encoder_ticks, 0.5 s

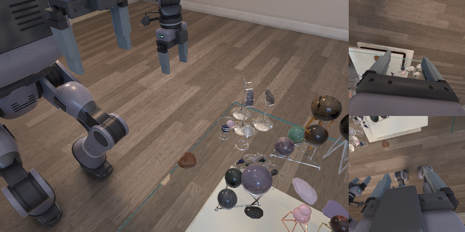R joints 113 0 -92 66 -68 97 -113, 455 21 417, 0 0 -100, 0 -100 0, 94. L joints 31 70 -32 124 74 -97 42, 356 348 217, 6 0 -100, 1 100 0, 82. Torso joints 108. Camera 787 -199 596, -48 59 -66, 80 61 -3
3331,2051,998,2797,1271,3154,757,94,2400,2844,1685,3455,2885,940,2523,82,108

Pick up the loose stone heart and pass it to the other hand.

3331,2051,998,2797,1271,3154,757,94,2465,2584,1545,3291,2664,951,2533,82,108
